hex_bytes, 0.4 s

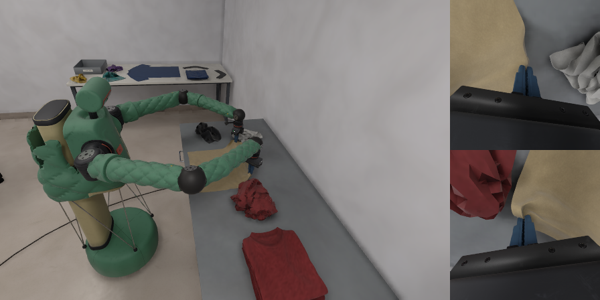R 210 923 1064, -1 100 1, -79 -1 61, 2. L 134 921 1410, -1 100 0, 47 0 88, 2. Base. Camera 1814, 3 58 81, 100 -5 0

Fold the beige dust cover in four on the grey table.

7657818C8800800800F9C808820813800800800FCE800800800
